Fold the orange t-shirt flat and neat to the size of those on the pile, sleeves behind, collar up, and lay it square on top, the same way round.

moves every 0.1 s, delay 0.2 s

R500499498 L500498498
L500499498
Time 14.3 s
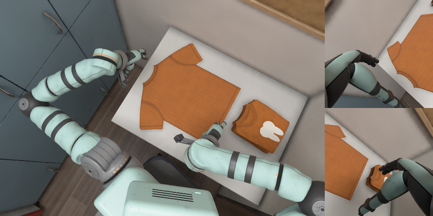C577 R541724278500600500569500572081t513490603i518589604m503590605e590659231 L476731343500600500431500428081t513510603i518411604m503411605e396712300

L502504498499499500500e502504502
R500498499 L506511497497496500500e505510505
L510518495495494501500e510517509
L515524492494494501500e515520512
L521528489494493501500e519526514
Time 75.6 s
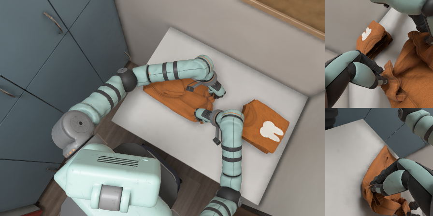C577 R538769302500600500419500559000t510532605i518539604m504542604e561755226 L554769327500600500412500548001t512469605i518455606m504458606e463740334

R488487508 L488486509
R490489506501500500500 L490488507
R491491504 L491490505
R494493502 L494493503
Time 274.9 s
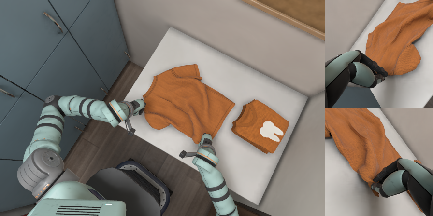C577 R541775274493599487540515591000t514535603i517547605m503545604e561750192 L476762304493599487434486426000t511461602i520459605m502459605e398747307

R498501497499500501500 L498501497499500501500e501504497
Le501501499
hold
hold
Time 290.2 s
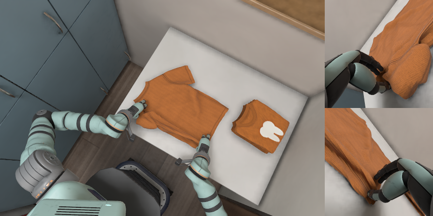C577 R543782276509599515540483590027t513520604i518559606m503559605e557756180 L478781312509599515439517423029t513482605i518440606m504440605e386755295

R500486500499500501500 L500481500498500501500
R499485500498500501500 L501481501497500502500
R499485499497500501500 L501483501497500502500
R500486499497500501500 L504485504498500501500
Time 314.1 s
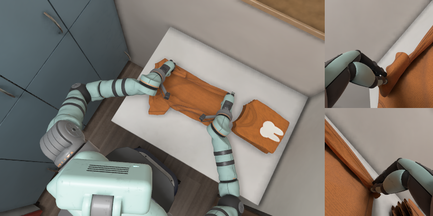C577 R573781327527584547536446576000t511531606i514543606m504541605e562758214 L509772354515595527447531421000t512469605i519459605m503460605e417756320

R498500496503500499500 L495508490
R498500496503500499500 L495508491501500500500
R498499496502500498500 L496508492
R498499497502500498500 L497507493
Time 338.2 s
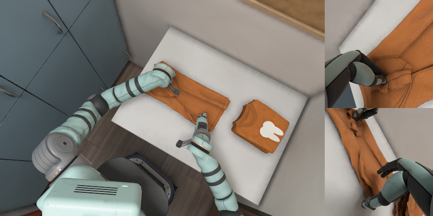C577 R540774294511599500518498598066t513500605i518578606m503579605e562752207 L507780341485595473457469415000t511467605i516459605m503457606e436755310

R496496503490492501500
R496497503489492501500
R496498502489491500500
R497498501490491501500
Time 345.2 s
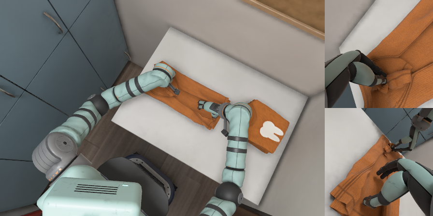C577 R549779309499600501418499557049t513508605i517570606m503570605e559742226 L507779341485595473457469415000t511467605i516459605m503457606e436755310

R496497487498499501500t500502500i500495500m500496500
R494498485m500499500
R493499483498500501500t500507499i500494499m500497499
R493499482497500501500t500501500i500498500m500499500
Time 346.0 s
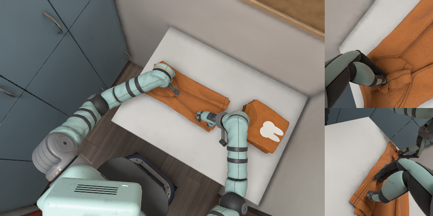C577 R544778297498600496417500556031t513517604i517561605m503561605e563746216 L507779341485595473457469415000t511467605i516459605m503457606e436755310

R496504490499500500500e497507494
R497507492
R497507494
R498506495
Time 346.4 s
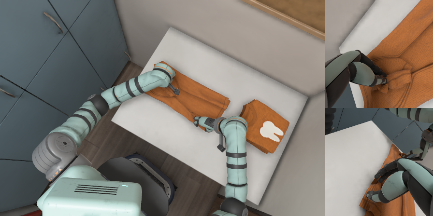C577 R543779292497600494417501556032t513517605i517561605m503562605e562749213 L507779341485595473457469415000t511467605i516459605m503457606e436755310

hold
R499499498
hold
hold
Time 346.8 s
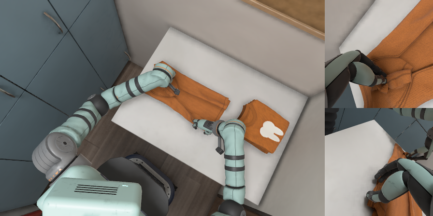C577 R542782291497600494417501556032t513517605i517561605m503562605e562750211 L507779341485595473457469415000t511467605i516459605m503457606e436755310

hold
R501499502
R503499505501500500500
R503498506
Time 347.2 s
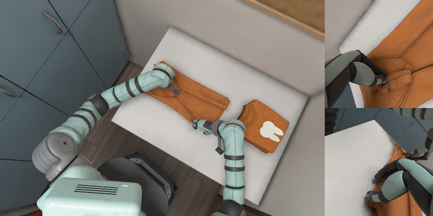C577 R542782291497600494417501556032t513517605i517561605m503562605e562750212 L507779341485595473457469415000t511467605i516459605m503457606e436755310

R503498506501500499500
R503498506
R503499505502500499500 L499498499
R503498505
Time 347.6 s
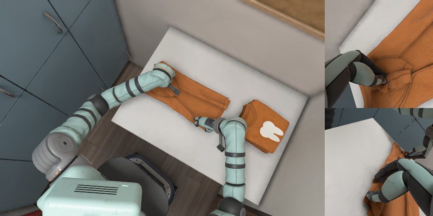C577 R544782294497600495417501556032t513517605i517561605m503562605e561749214 L507779341485595473457469415000t511467605i516459605m503457606e436755310

R503498506
R503498506501500499500
R503499505
R503499505501500499500
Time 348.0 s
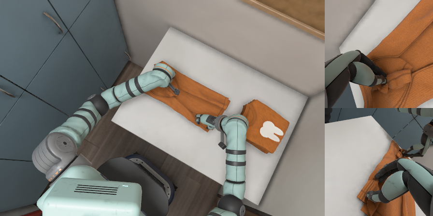C577 R545782297498600497417500556032t513517605i517561605m503562605e561748216 L506779341485595473457469415000t511467605i516459605m503457606e436755310

R503498506502500499500
R503498506
R503498505
R503499505501500499500
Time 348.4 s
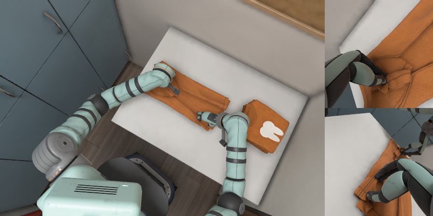C577 R547782300499600499417500556032t513517605i517561605m503562605e560747219 L506779341485595473457469415000t511467605i516459605m503457606e436755310

R503498505
hold
R500498500501500500500
hold
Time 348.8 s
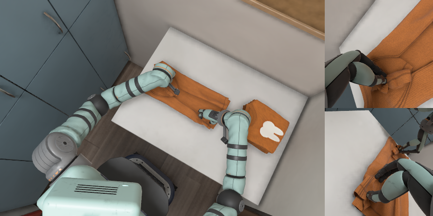C577 R549782303500600499417500556032t513517605i517561605m503562605e560746221 L506779341485595473457469415000t511467605i516459605m503457606e436755310

hold
R499496498501500499500t500502500i500498500m500498500
R498493497503500498500t500506499i500497500
R498491496504500498500t501512498i500493499m500496500
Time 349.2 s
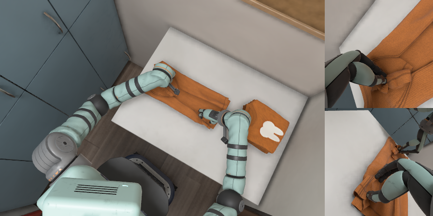C577 R548781303500600501417500556032t513517605i517561605m503562605e560746220 L506779341485595473457469415000t511467605i516459605m503457606e436755310

R498491495504500498500t501516496i500490498m500495499
R497493494504500498500t500497500i500501500m500499500
R498495494504500498500t499492502i500505501
hold
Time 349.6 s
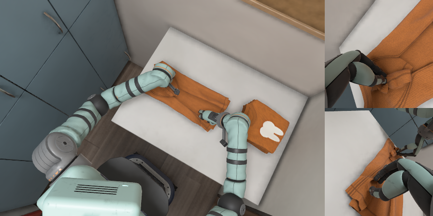C577 R548778301504600507417499556013t514529602i517553604m503557605e561748216 L506779341485595473457469415000t511467605i516459605m503457606e436755310

R499498499m500502500
R499499499t500498500
R497502495502500499500m500501500
R494507489505500497500
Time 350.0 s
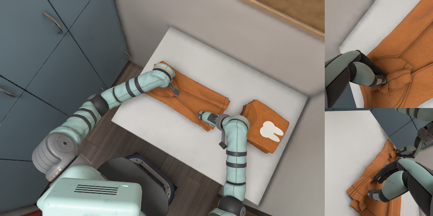C577 R548778300505600509417499556028t512520605i517559605m503560605e561748215 L506779341485595473457469415000t511467605i516459605m503457606e436755310

R494509487507500496500
R495508488508500496500
R495507490507500496500
R496506493507500496500
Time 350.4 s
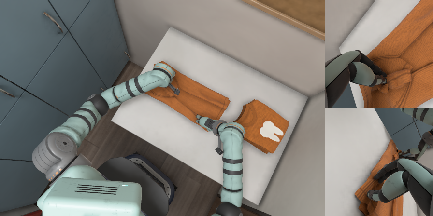C577 R545782296510598518417498556028t512519604i517560605m503560605e559755207 L506779341485595473457469415000t511467605i516459605m503457606e436755310

R497504495507500496500
R497502496507500496500
R498501496507500496500
R499500497507500496500
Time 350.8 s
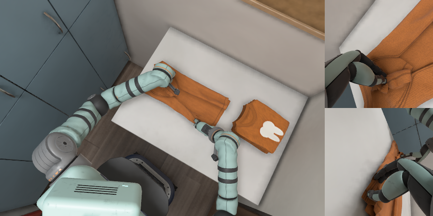C577 R544784294516594528417498556028t512519604i517560605m503560605e556759201 L506779341485595473457469415000t511467605i516459605m503457606e436755310

R500499499506500496500
R500499500505500497500
R501496503503500498500
R503493507
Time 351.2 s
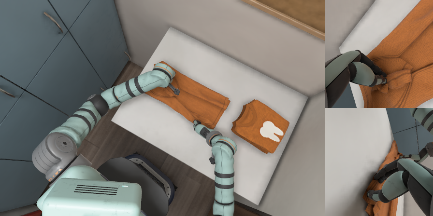C577 R544784294522590537417497555028t512519604i517560605m503560605e554762197 L506779341485595473457469415000t511467605i516459605m503457606e436755310

R505492508
R504491508
R504492508
R504494508
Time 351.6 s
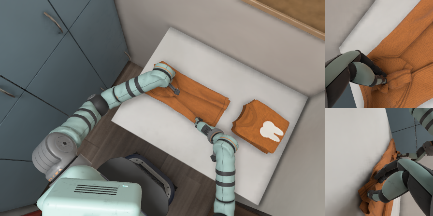C577 R546782298522590538417497555028t512519604i517560605m503560605e555760200 L506779341485595473457469415000t511467605i516459605m503457606e436755311

R505496508
R505497509501500500500e498498510
R503498506e497500508
hold
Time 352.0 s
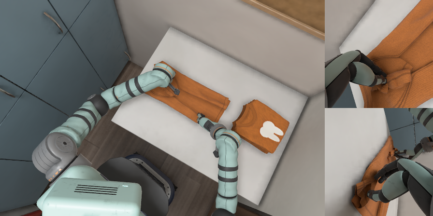C577 R549780302522590538417497555028t512519604i517560605m503560605e556758204 L506779341485595473457469415000t511467605i516459605m503457606e436755310

hold
hold
hold
R499495498
R499492496
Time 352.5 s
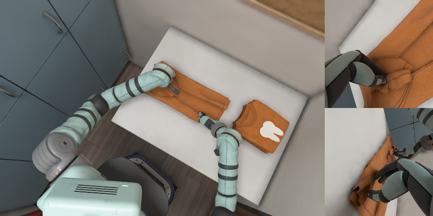C577 R549780302522590538417497555028t512519604i517560605m503560605e556758205 L506779341485595473457469415000t511467605i516459605m503457606e436755311

R499491495
R498491494
R496494492
R494497490
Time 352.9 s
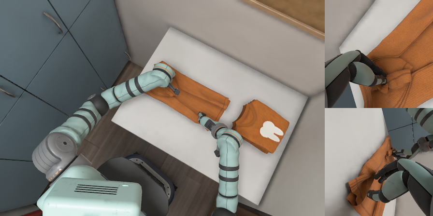C577 R549777301522590538417497555028t512519604i517560605m503560605e557758204 L506779341485595473457469415000t511467605i516459605m503457606e436755311

R493499488
R493499486
R492499486
R492500486
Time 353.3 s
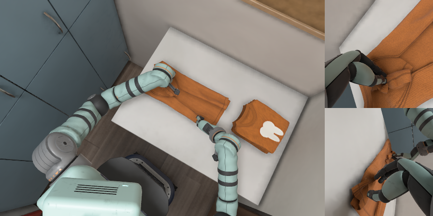C577 R546777296522590538417497556028t512519604i517560605m503560605e557759199 L506779341485595473457469415000t511467605i516459605m503457606e436755311

R493502487
R493505489
R495508491e493506493
R496510493e492506494
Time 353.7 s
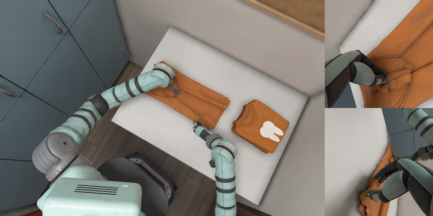C577 R543778290522590538417497556028t512519604i517560605m503560605e556761194 L506779341485595473457469415000t511467605i516459605m503457606e436755311

R498509497e494504497
R500508500
R501506501
R501504502
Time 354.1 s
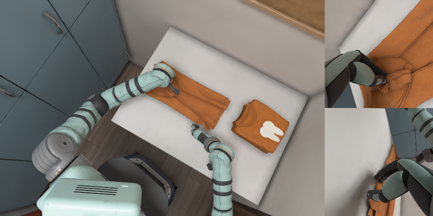C577 R542783289522590538417497555028t512519604i517560605m503560605e553763192 L506779341485595473457469415000t511467605i516459605m503457606e436755310

R500502501
hold
hold
hold
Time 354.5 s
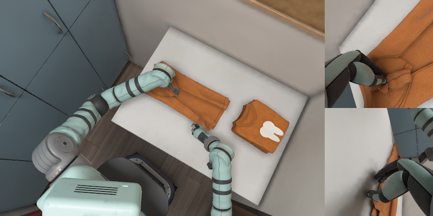C577 R542785290522590538417497555028t512519604i517560605m503560605e553764192 L506779341485595473457469415000t511467605i516459605m503457606e436755310

R501498502
R502498505
R502499506
R503499505
R503498504
